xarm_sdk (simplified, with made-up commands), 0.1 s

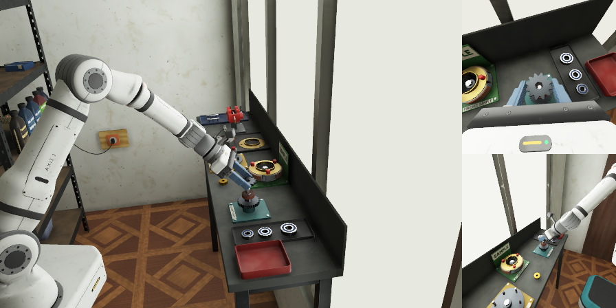R 546 437 113, 71 -1 -70, -1 -100 0, 52. Camera 635 -608 700, -11 90 -43, 99 10 -5
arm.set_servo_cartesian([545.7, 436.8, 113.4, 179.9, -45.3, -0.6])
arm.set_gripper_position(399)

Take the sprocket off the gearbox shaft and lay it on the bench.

arm.set_servo_cartesian([535.2, 450.3, 131.8, 179.8, -45.3, -0.6])
arm.set_gripper_position(322)
